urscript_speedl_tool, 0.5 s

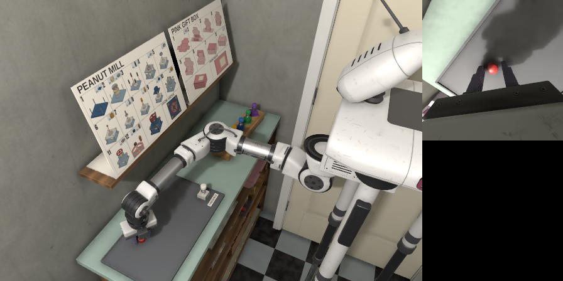R -238 990 651, -8 99 14, 87 0 50, 38. Base. Camera 1015, 1 64 77, 100 -1 0

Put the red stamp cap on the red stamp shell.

speedl(in_tool([0.000, 0.000, 0.000, 0.00, 0.00, 0.00]), a=5)
rq_move(255)
set_base([0.000, 0.000, 0.000])
